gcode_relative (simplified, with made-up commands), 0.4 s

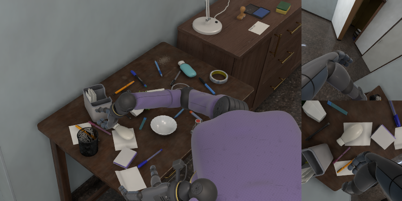R 556 -480 126, 79 -52 -33, -20 29 -94, 34, tips 17 12 106, 26 62 107, 7 62 107. L 431 77 427, 36 -85 -37, -82 -48 31, 83, tips 17 11 104, 26 -92 107, 7 -92 107. Camera 490 795 1391, -8 -73 -68, -100 8 4

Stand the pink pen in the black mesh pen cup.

T1 G91 G1 X-5.0 Y-21.9 Z-17.6 A29.6 B13.5 C-19.9 S25.2
T1 M100 (thumb) 0.0 3.8 0.1
T1 M100 (index) 0.0 -2.8 0.0
T1 M100 (middle) 0.0 -2.8 0.0
T2 G91 G1 X0.2 Y-0.3 Z-0.1
